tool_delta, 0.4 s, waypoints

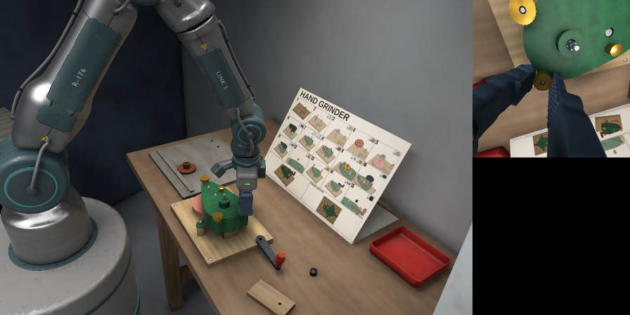R 28 648 805, 0 99 14, 0 -14 99, 23. Base. Camera 759, 0 54 84, 100 -1 0

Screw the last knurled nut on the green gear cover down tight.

R491496500499486600487 B500500500
